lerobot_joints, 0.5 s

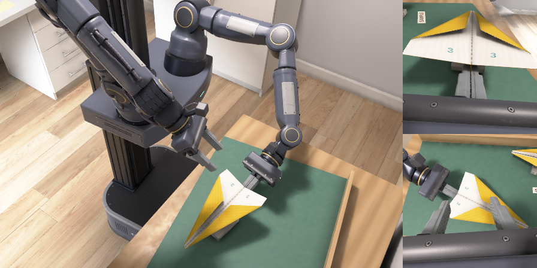R joints -3 -8 -24 128 16 20 123, 414 -308 261, 65 17 -74, 26 -97 0, 60. L joints -4 88 33 63 22 42 70, 482 -250 68, -24 -89 -37, -97 25 2, 0. Torso joints 542. Base. Camera 687 -889 1039, -32 60 -74, 87 49 1
{"right_j1.pos": -3.5, "right_j2.pos": -8.1, "right_j3.pos": -24.3, "right_j4.pos": 127.8, "right_j5.pos": 16.3, "right_j6.pos": 20.3, "right_j7.pos": 122.8, "right_grip.pos": 55, "left_j1.pos": -4.4, "left_j2.pos": 88.2, "left_j3.pos": 33.1, "left_j4.pos": 62.7, "left_j5.pos": 22.4, "left_j6.pos": 42.0, "left_j7.pos": 69.6, "left_grip.pos": 0, "t1.pos": 541.6, "forward.pos": 0.0, "left.pos": 0.0, "turn_left.pos": 0.0}

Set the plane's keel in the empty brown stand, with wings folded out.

{"right_j1.pos": -3.6, "right_j2.pos": -8.1, "right_j3.pos": -24.4, "right_j4.pos": 127.8, "right_j5.pos": 16.4, "right_j6.pos": 20.3, "right_j7.pos": 122.6, "right_grip.pos": 55, "left_j1.pos": -4.5, "left_j2.pos": 90.4, "left_j3.pos": 33.0, "left_j4.pos": 61.3, "left_j5.pos": 22.3, "left_j6.pos": 41.8, "left_j7.pos": 68.5, "left_grip.pos": 0, "t1.pos": 541.6, "forward.pos": 0.0, "left.pos": 0.0, "turn_left.pos": 0.0}
